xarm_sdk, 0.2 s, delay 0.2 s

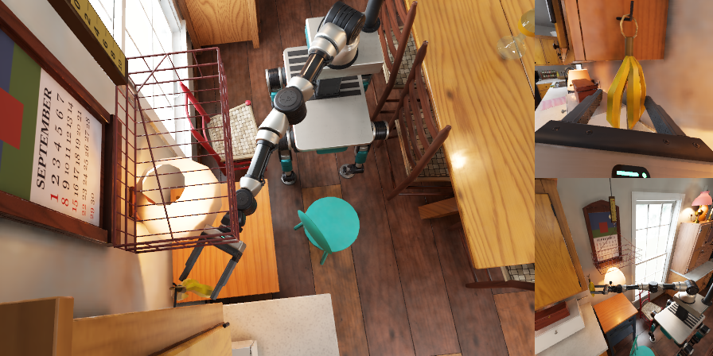R 839 -547 336, 84 -55 0, -54 -82 -18, 98. Camera 889 -313 1449, -30 -1 -95, 10 99 -4
arm.set_servo_cartesian([839.2, -547.3, 336.3, -89.4, -79.6, -123.9])
arm.set_gripper_position(650)

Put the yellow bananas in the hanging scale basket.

arm.set_servo_cartesian([839.6, -547.3, 336.4, -89.4, -79.5, -124.0])
arm.set_gripper_position(577)
